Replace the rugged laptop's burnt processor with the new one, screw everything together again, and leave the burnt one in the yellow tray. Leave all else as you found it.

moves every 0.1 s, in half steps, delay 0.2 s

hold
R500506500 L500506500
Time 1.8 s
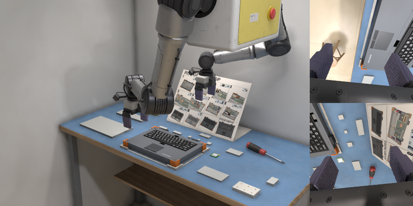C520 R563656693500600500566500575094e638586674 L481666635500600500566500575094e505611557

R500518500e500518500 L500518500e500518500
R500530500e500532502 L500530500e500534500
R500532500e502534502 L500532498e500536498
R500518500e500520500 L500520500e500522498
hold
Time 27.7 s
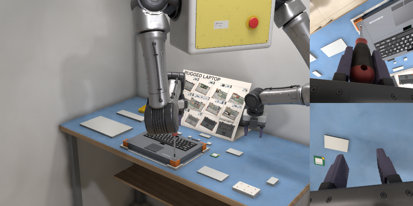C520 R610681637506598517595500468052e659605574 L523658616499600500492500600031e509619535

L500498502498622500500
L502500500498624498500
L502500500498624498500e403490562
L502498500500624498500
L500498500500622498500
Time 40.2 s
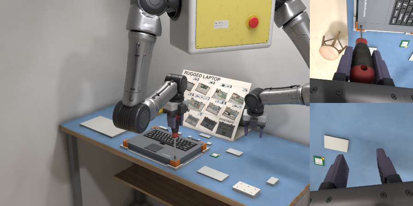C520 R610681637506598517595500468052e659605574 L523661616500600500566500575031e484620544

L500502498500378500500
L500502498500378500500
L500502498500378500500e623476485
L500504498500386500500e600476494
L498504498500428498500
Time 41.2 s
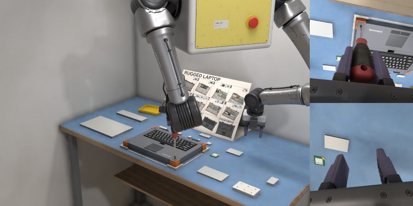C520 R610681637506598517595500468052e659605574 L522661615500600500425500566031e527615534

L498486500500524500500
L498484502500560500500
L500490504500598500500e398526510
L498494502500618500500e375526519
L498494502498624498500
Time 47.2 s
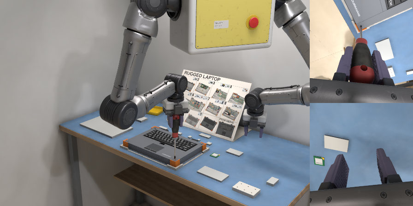C520 R610681637506598517595500468052e659605574 L523660616500600500594500534031e472619552

L500504498500386502500
L498504498500386500500e598498458
L498504498500392500500
L500504498500432500500
L500504498500474500500
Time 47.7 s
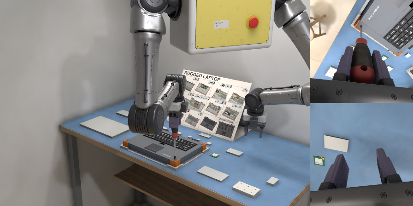C520 R610681637506598517595500468052e659605574 L523660616500600500518500598031e496620539

hold
hold
L502492500498508500500
L502482502498524500500
L507480507500562500500e443510529
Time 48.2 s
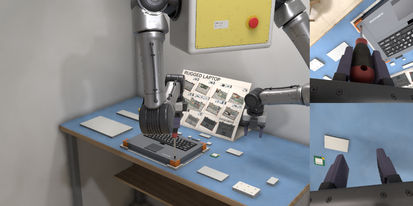C520 R610681637506598517595500468052e659605574 L523660615500600500497500600031e504620536

L512486515500600500500e411510549
L514494518500618500500e405508566
L519498522498622498500e414504575
L523500525498622498500e425500584
L526500529498622498500
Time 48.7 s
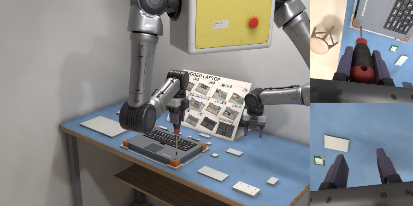C520 R610681637506598517595500468052e659605574 L525657618499600500567500574031e489622545

L528500531500622498500
L530500533500622498500
L532498534500622500500
L533498536498622500500
L535498538498622500500
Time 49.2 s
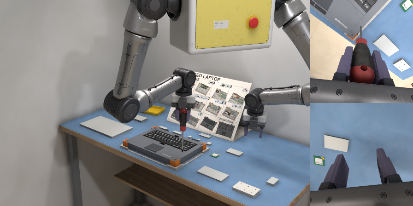C520 R610681637506598517595500468052e659605574 L533657626500600500596500472031e473620569

L533498538500622498500
L533498538500622498500
L533500536498622500500
L533500536498620500500
L531498537500620498500
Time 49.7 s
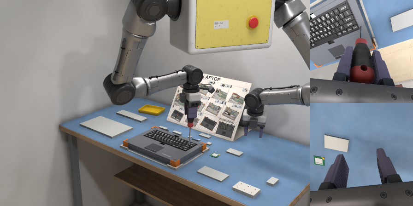C520 R610681637506598517595500468052e659605574 L541657636500600500516500401031e469613596

L528498535500622498500
L528498535500622500500
L526498533500622500500
L524498529498620500500
L519498526498622500500
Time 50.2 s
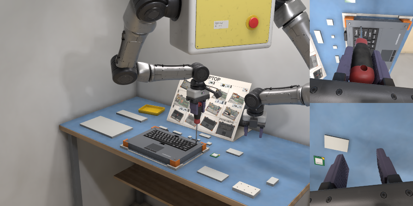C520 R610681637506598517595500468052e659605574 L549657645500600500418500443031e472600619

L519500524500622500500
L515504520500620498500
L510510515498612500500
L505508509500572500500
L504504503
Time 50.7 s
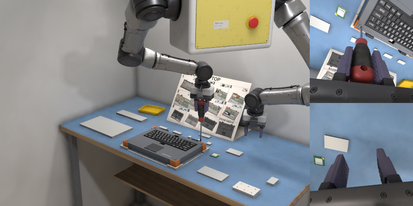C520 R610681637506598517595500468052e659605574 L554658651500600500413500549031e478586635

L500502500500504500500
hold
L500500500
hold
hold
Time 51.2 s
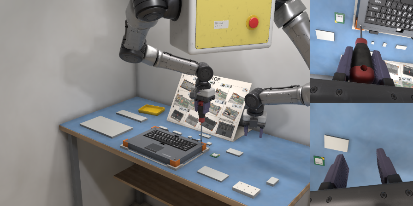C520 R610681637506598517595500468052e659605574 L555659652500600500425500566031e480583638

L500502498
L502504496
L502508498
L500512500500498500500
L500510500500490500500
L500508498500476500500
L500506498500440500500
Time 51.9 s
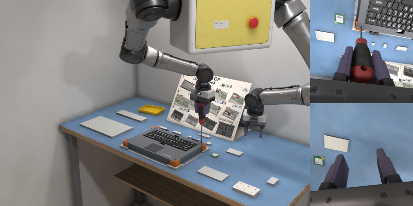C520 R610681637506598517595500468052e659605574 L555661652500600500425500566031e480584637

L502506498500406500500
L500506500500388500500
L500506500502384500500
L500506500502384498500
L500506500502384500500
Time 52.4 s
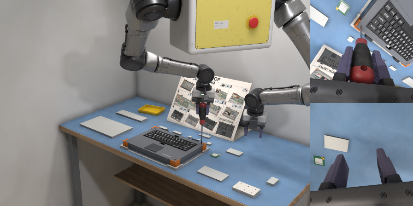C520 R610681637506598517595500468052e659605574 L555661652499600500400499510031e480591632

L498506500500384500500
L498506500500384500500
L498506500502384500500
L498504500502384500500
L498504500500384500500
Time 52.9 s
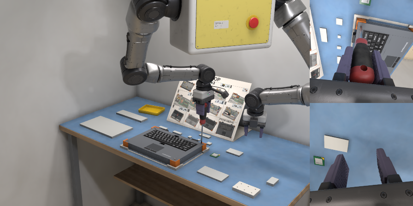C520 R610681637506598517595500468052e659605574 L556661652500600500443500418031e481602620

L498504500500384500500
L498504500500384500500
L498504500500384500500
L498504500500384500500
L498504498500384500500
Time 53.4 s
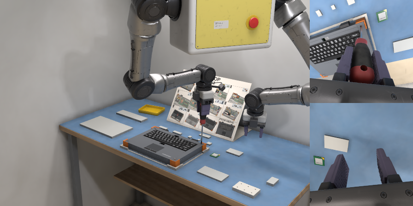C520 R610681637506598517595500468052e659605574 L556661652500600500543500410031e488612607

L496504498500384500500
L496504498498384498500
L498504498498384500500
L498504498498384500500e557512453
L498504496498384500500
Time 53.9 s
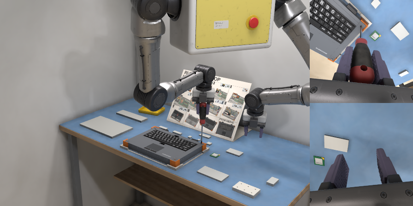C520 R610681637506598517595500468052e659605574 L555661652500600501600500493031e500619592

L498504496498384498500
L498506496498384500500e541500471
L498506496498386500500e515498488
L498506496498384498500e505500495
L499506494500384500500e502500496
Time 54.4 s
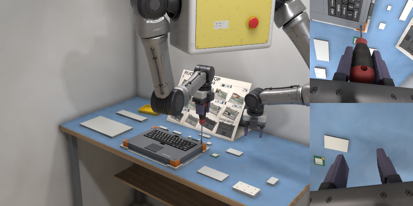C520 R610681637506598517595500468052e659605574 L555661652499600501555500584031e514621582

L501506494500384500500e500502498
L500506496500392500500e496500500
L500506496498432500500e496500502
L500506498498474500500
hold
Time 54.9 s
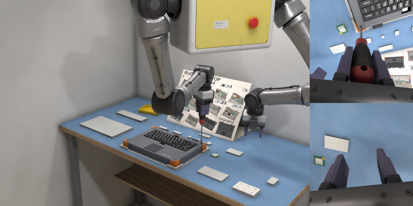C520 R610681638506598517595500468052e659605574 L555661652499600500456499590031e515621581

hold
L500496496500508498500
L498488496500522498500
L500484500498560500500
L500488504500598500500e439496546
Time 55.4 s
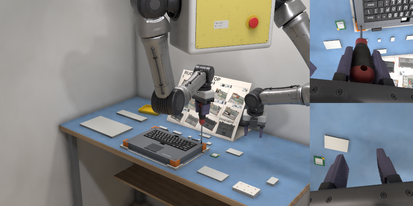C520 R610681638506598517595500468052e659605574 L555661652500600500448500585031e514621581

L498494504500618500500e428492555
L498496502498622500500
L502496502498622500500
L502496502498620498500e443478559
L500496500498620498500
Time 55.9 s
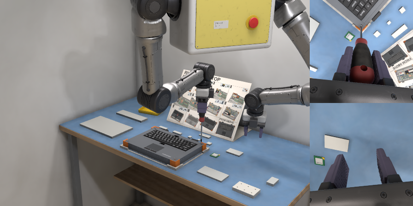C520 R610681637506598517595500468052e659605574 L555658652499600500530500595031e501619592

L500498502500622500500
L502498502500622500500
L502498500498622500500e463462559
L500498500498622500500
L500500500498620498500
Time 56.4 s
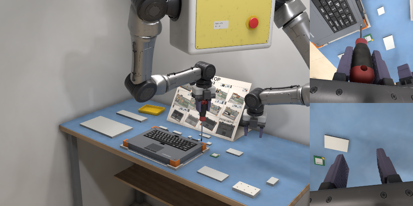C520 R610681637506598517595500468052e659605574 L556658652500600500599500514031e488613607

L502500498498620498500
L502500498500622500500e480454555
L500498498500622500500
L500498500498622500500
L500498498498622500500
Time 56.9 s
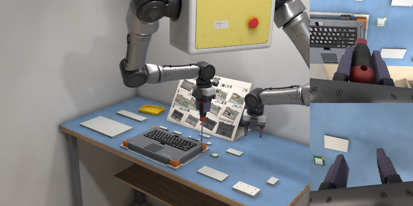C520 R610681637506598517595500468052e659605574 L556658652500600500556500417031e481602621

L500498498500622500500
L498500500500622500500
L498500500498622500500
L498498500498622500500e505448542
L498498500500622500500
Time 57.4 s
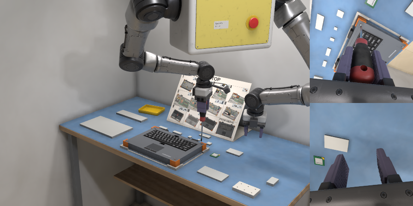C520 R610681637506598517595500468052e659605574 L555658651500600500449500414031e479589633

L498500502500622500500
L498500502498622500500
L498502502498620500500
L498504502500620500500
L500506500500622500500
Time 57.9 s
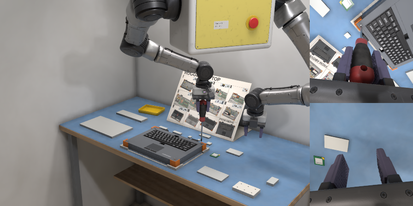C520 R610681637506598517595500468052e659605574 L555658651500600500400500510031e482577643

L500504502498614500500
L500502502498572500500
hold
hold
L500500500500500500500
